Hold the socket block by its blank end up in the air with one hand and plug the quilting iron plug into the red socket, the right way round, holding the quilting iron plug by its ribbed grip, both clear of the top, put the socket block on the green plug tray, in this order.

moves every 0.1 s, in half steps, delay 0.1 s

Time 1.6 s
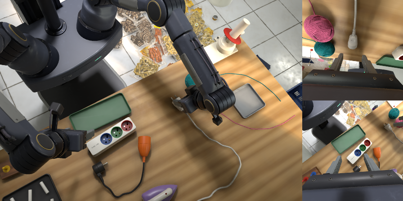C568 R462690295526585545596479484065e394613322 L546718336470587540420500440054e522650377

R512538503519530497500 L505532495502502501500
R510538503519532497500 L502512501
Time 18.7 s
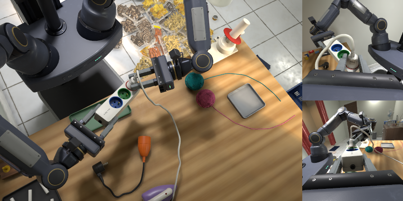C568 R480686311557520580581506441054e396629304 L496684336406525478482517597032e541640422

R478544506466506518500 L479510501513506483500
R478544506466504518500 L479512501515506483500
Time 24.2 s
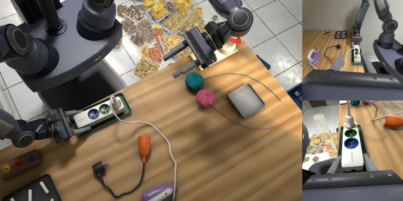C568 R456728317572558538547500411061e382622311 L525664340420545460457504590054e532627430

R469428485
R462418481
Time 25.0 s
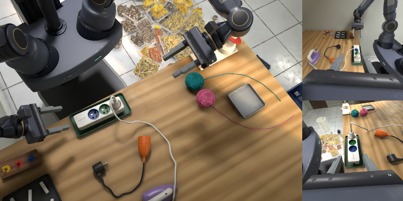C568 R444704311572558538546501411061e375610332 L525664340420545460457504590054e532627430

hold
hold
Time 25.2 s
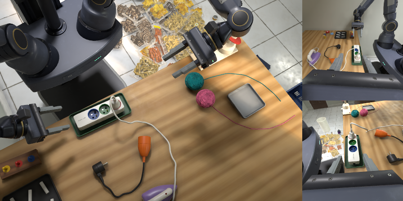C568 R444704311572558538546501411061e375610332 L525664340420545460457504590054e532627430

hold
hold
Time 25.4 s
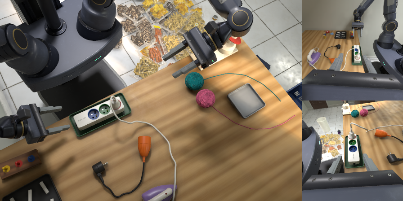C568 R444704311572558538546501411061e375610332 L525664340420545460457504590054e532627430

hold
hold
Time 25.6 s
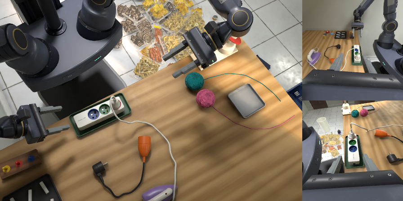C568 R444704311572558538546501411061e375610332 L525664340420545460457504590054e532627430

hold
hold
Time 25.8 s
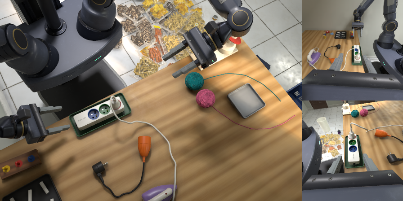C568 R444704311572558538546501411061e375610332 L525664340420545460457504590054e532627430

done
